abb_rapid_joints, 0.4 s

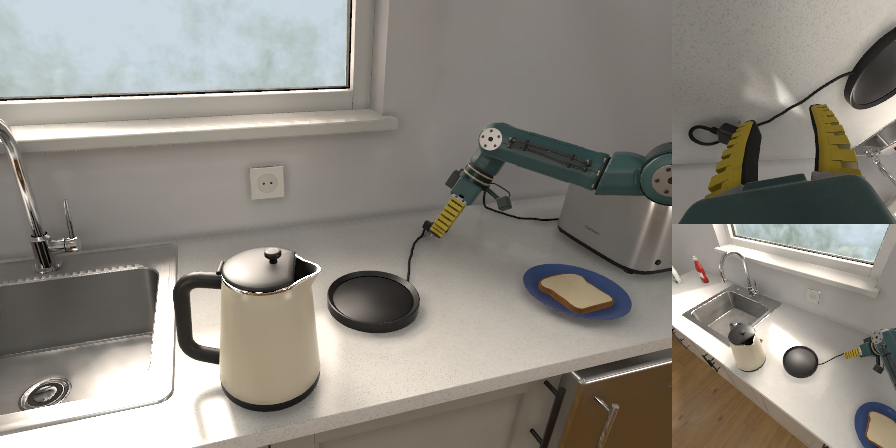R joints -38 -22 27 92 15 -76 -8, 296 229 986, 14 42 -90, -72 66 20, 64. Torso joints 546. Base. Camera -520 725 1447, 86 -26 -44, -28 -96 2
MoveAbsJ [-37.9,-21.6,27.2,92.1,14.9,-75.7,-8.2], vmax, fine, tool0;
g_MoveTo 64.5;
Set_torso [545.8];
Set_base [0.0,0.0,0.0];

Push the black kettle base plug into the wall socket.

MoveAbsJ [-17.5,-9.6,22.9,82.3,37.1,-78.9,-57.8], vmax, fine, tool0;
g_MoveTo 63.9;
